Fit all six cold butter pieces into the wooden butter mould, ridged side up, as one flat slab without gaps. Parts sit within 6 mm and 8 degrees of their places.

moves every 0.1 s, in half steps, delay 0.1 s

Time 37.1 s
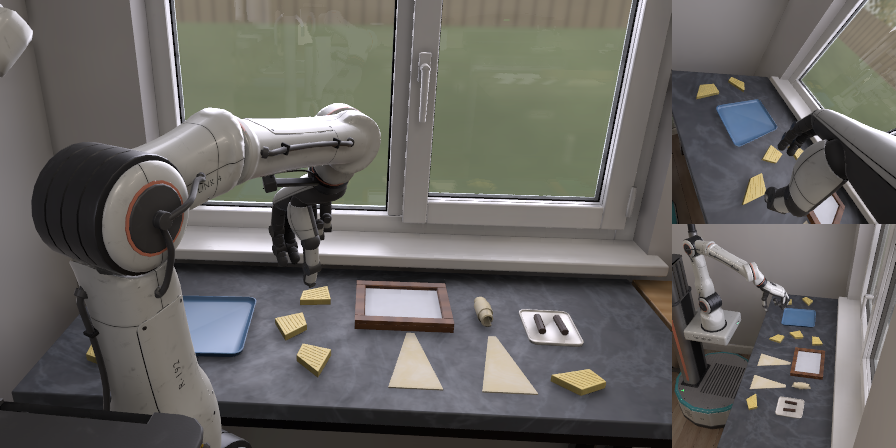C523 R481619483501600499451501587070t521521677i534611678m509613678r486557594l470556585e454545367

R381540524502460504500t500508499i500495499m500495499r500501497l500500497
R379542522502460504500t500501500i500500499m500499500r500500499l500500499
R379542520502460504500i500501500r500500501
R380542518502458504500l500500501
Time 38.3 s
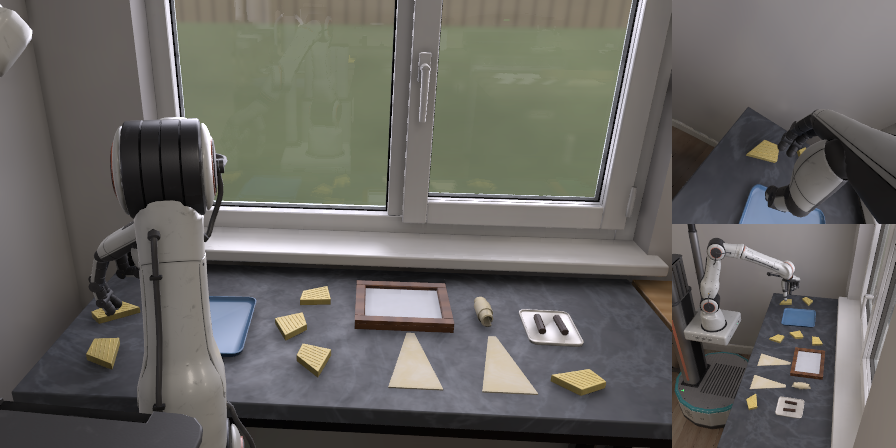C523 R402646493502600499401502512066t521523676i534610678m509610678r486557594l469556584e455547401

R436542496502478504500
R464538496502488504500
R486524499502496504500
hold
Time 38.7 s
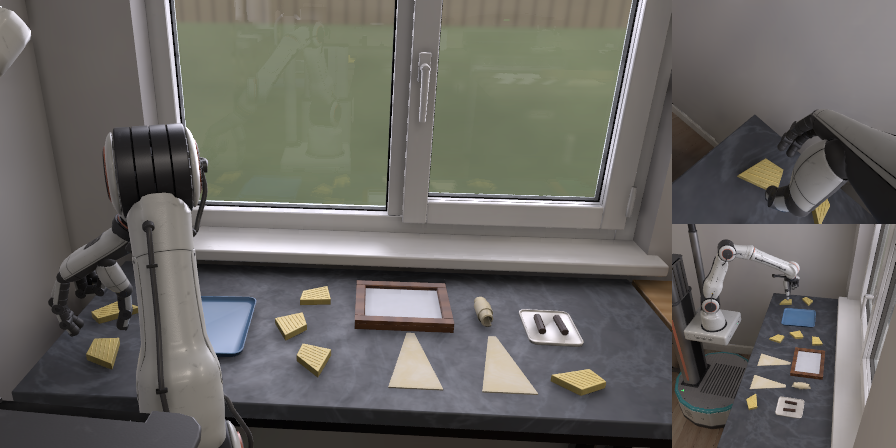C523 R387655493501600500400501493066t521523676i534610678m509610678r486557594l469556584e448551411

hold
hold
hold
hold
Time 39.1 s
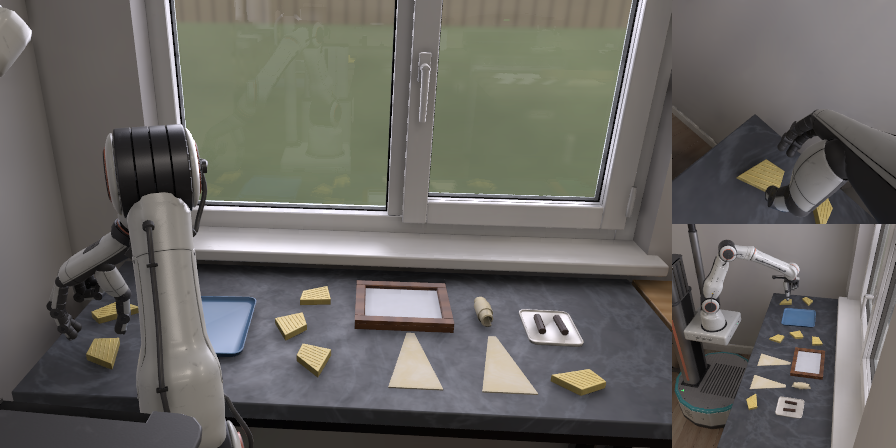C523 R386657493500600500400500493066t521523676i534610678m509610678r486557594l469556584e448551412

hold
R502496498
hold
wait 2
R509516493
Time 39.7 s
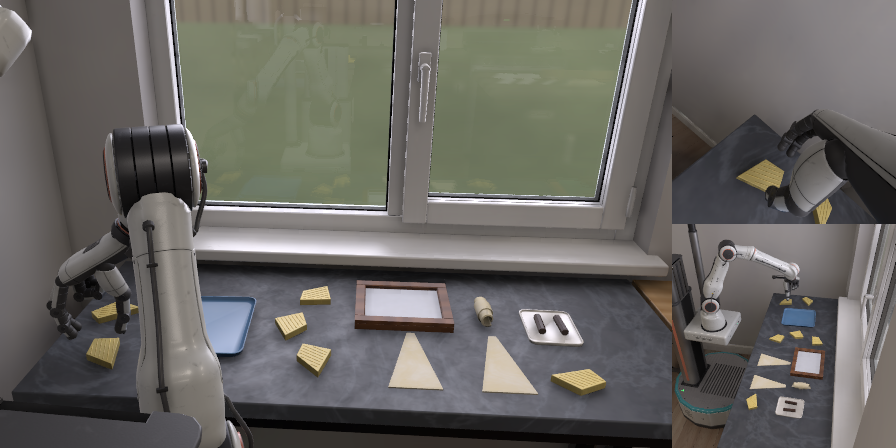C523 R386656493500600500400500493066t521523676i534610678m509610678r486557594l469556584e448551411

R513534489
R509538491
R505532494
R502524496
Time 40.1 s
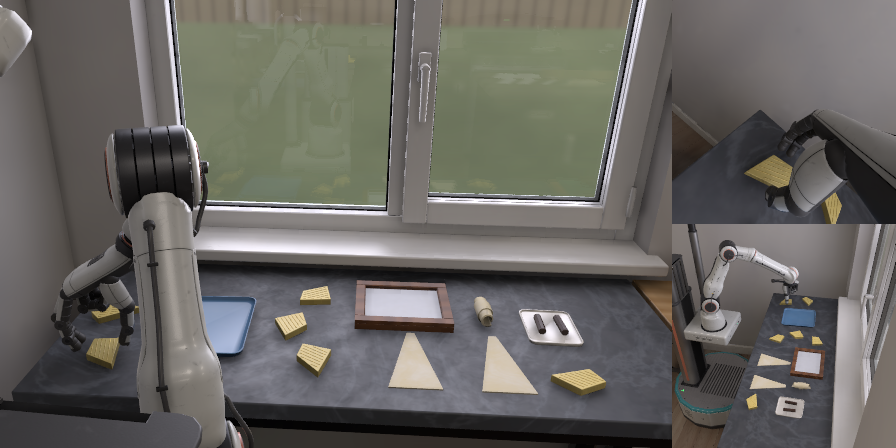C523 R388663492500600500400500493066t521523676i534610678m509610678r486557594l469556584e448552413

R502518498
hold
hold
R500498498
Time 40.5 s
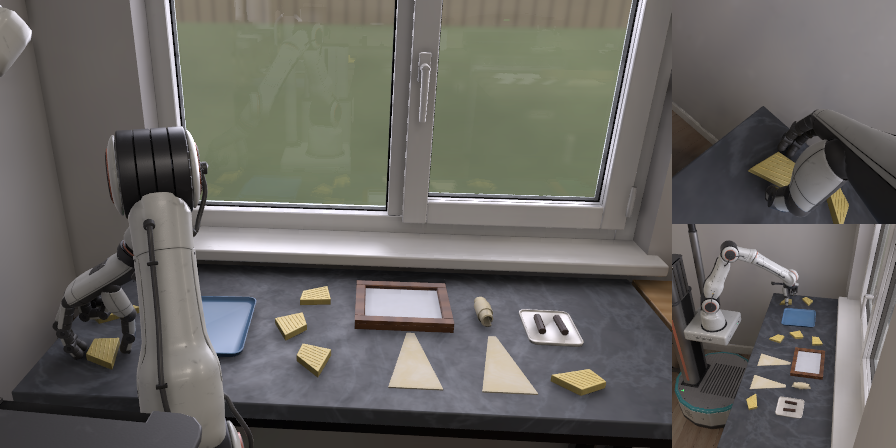C523 R388667492500600500400500493066t521523676i534610678m509610678r486557594l469556584e448553414

hold
R502498498
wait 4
R502500498
R502502498
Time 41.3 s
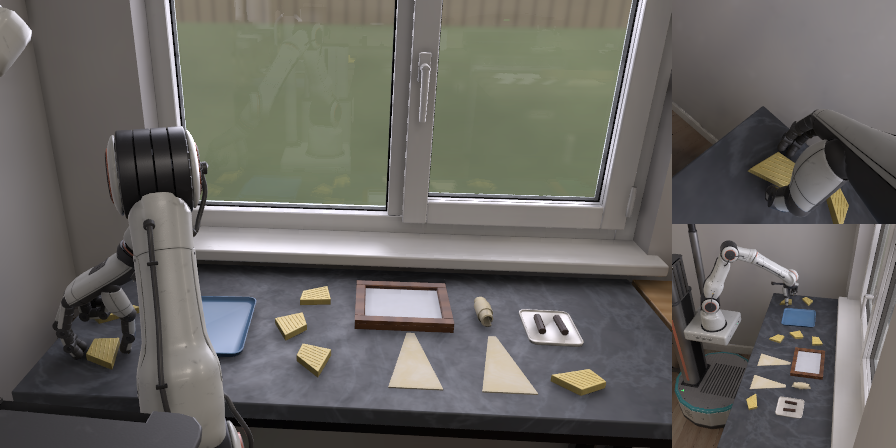C523 R388667492500600500400500493066t521523676i534610678m509610678r486557594l469556584e448553414

R502502498
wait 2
R502496498t500505500i500495500m500495500
R502494498
Rt500505500i500495500m500495500
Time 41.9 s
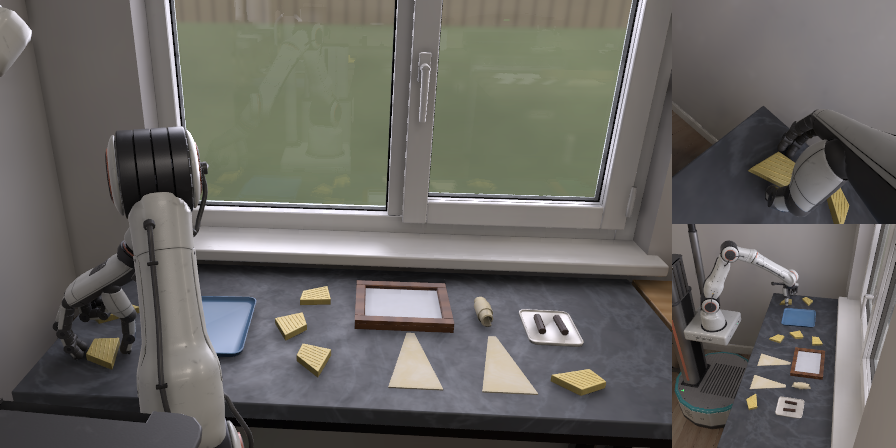C523 R388667492500600500400500493065t521523676i534610678m509609678r486557594l469556584e448553414

Rt500504500i500495500m500495500
Rt500504500i500495500m500495500
Ri500495500m500495500
Rt500499500i500495500m500495500
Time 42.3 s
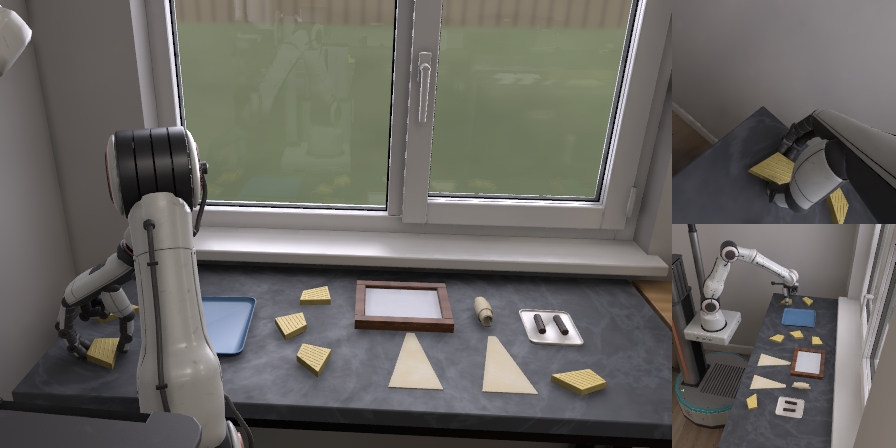C523 R388667492500600500400500493052t521529677i534602678m508602678r486557594l469556584e448553414

Rt500502500i500499500m500499500l501500500
Rt500506499i500499499m500499499r500501497l501500498
R502496498t501508499r500500496l501501496
R502494498t500508499i499497500m500497499r500500496
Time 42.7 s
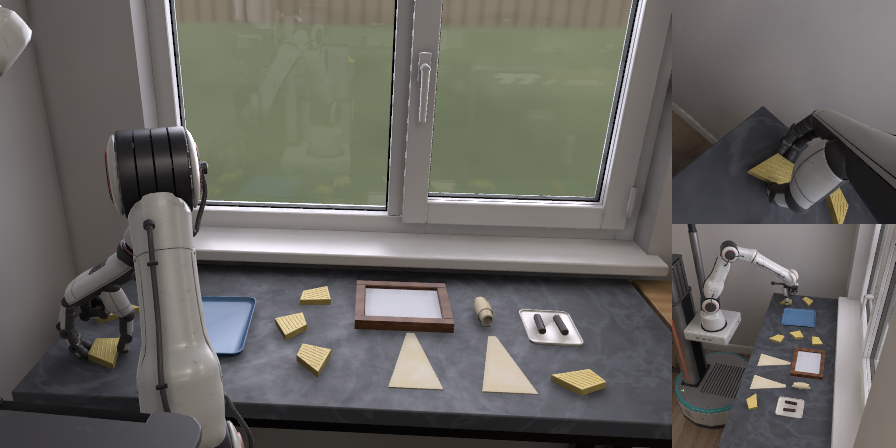C523 R388667492500600500400500493050t521529677i534600678m509600678r486557593l470556584e448552414

R502488498i499496500r500500496l501501496
R502472498t500505499m500496499r500500496l501501497
R506454503500502500500r500500496l500501497
R522440520500516500500r500501496l500501497
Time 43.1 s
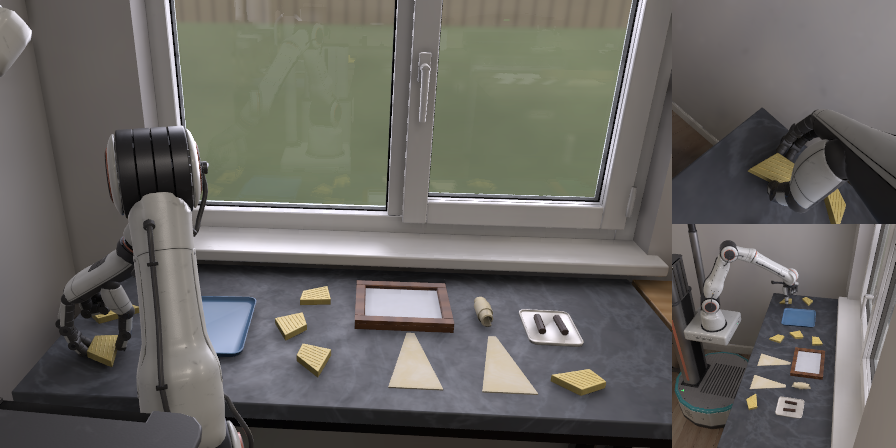C523 R388664492500600500400500493048t521531676i533600678m509600678r486557588l470557579e448552413

R540438538500534502500
R563458557500550502500t500506499r500501497l500501497
R578484566500558502500
R584498567502560502500r499502498
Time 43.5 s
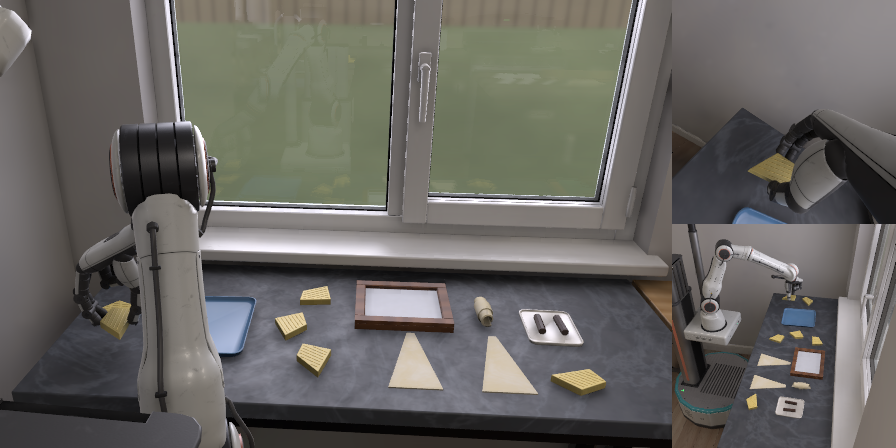C523 R396653500499600500401499517048t521531676i533600678m509600678r486558584l470558575e452549408

R588500563504562502500
R592498560504564500500
R597498556504564500500
R599498552504562500500
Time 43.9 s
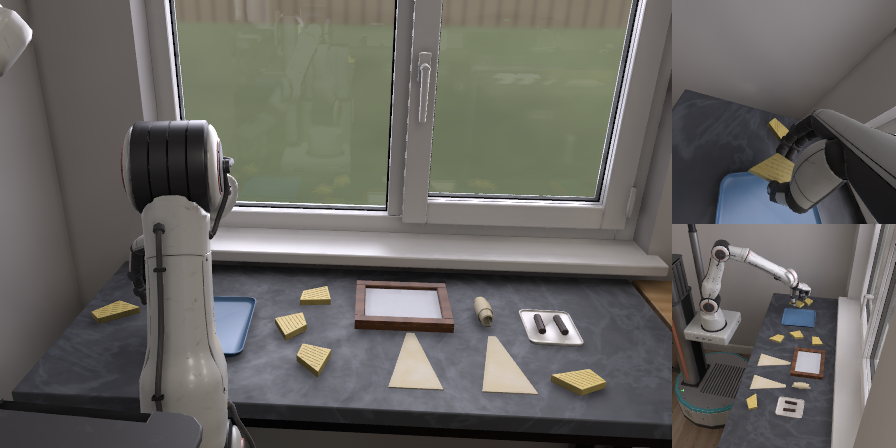C523 R415653514497600501420497560048t521531676i533600678m509600678r486560582l469559574e457548405

R604500549504562498500
R602498545504560498500
R600498540504560496500
R595498532504554496500
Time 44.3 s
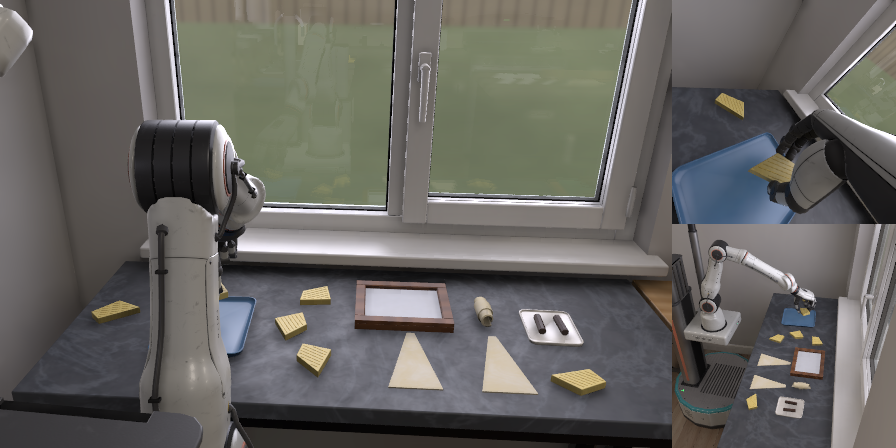C523 R437652526496600503456496590048t521531676i533600678m509600678r486560582l469559574e459547403

R586498525504548496500
R584500523504546496500
R579500518504542496500
R577500516502540496500
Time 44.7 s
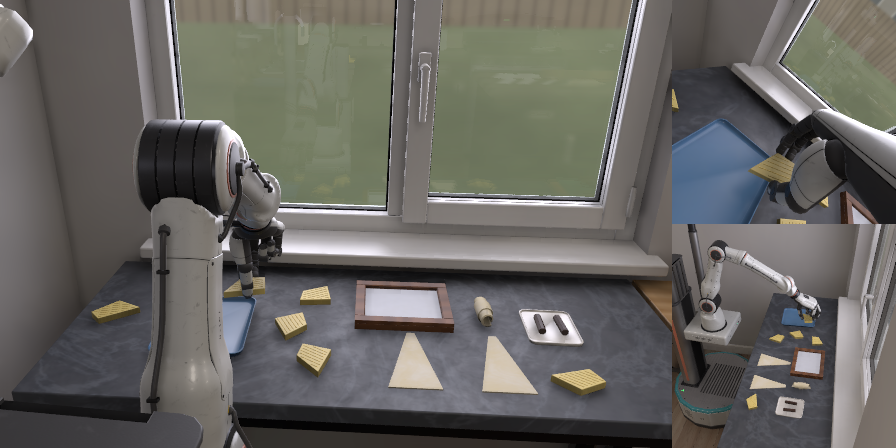C523 R457652532498600506494494600048t521531676i533600678m509600678r486560582l469559574e461547403

R579500514502542496500
R585500511502544496500
R590498509502544496500
R596498508500548496500
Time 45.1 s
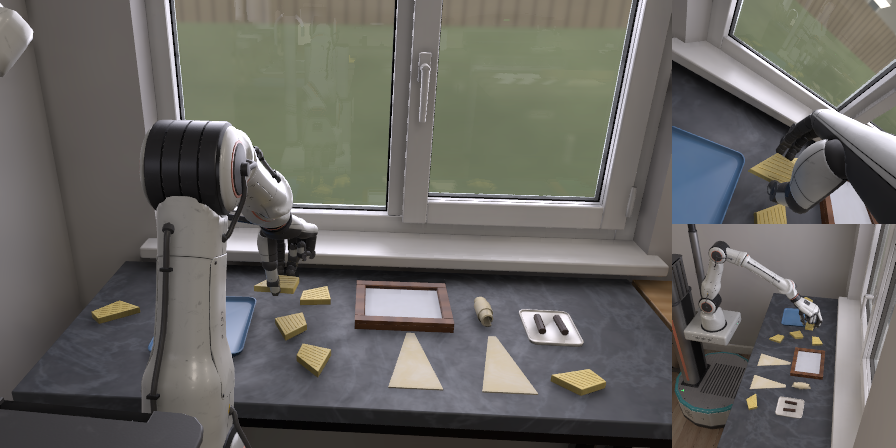C523 R474652535500600507526493596048t521531676i533600678m509600678r486560582l469559574e462548405

R610500505500556496500
R622500502503562494500
R627500497501564494500
R628500491501564494500
